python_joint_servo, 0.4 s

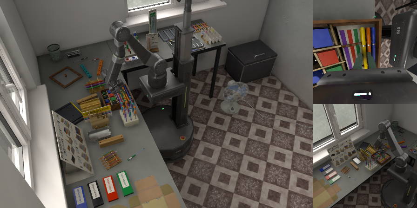R joints -6 43 111 5 50 95, 338 -24 55, -41 2 -91, -91 6 41, 15. Torso joints 415. Base. Camera 735 1463 1514, -28 -63 -72, -90 43 -2
arm.servo_j([-0.096, 0.742, 1.939, 0.081, 0.881, 1.663])
arm.gripper.move(0.015)
torso.move(0.415)
base.move(0.000, 0.000, 0.000)

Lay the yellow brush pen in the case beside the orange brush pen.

arm.servo_j([-0.094, 0.683, 1.935, 0.055, 0.933, 1.648])
